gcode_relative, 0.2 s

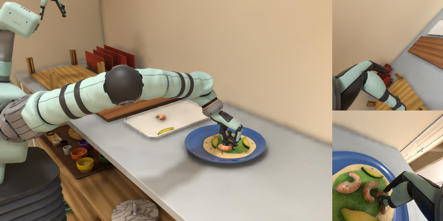R 615 -493 24, 0 0 -100, 38 -93 0, 2, tips 13 28 104, 14 47 106, 6 38 52. L 425 367 346, 0 0 -100, -100 0 0, 81, tips 13 10 103, 18 -89 104, 3 -90 105. Base. Camera -76 -1178 552, 52 76 -39, 82 -58 -5

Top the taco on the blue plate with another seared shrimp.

T1 G91 G1 X4.4 Y-0.1 Z2.3 A0.0 B0.0 C0.0 S0.0
